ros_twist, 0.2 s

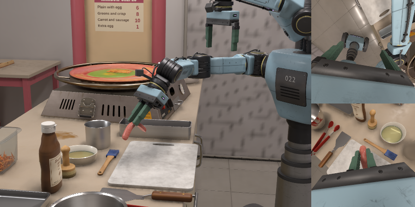R 750 -129 162, 69 0 -72, 1 -100 1, 19. L 415 -79 387, 0 0 -100, 0 -100 0, 110. Camera 1493 963 570, -58 -77 -26, -80 60 1

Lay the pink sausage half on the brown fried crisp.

right_twist: {linear: {x: -0.064, y: -0.108, z: 0.069}, angular: {x: 0.00, y: 0.01, z: -0.03}}
right_gripper: {position: 0.019}
left_twist: {linear: {x: 0.000, y: 0.001, z: 0.000}, angular: {x: 0.00, y: 0.00, z: 0.00}}
left_gripper: {position: 0.110}
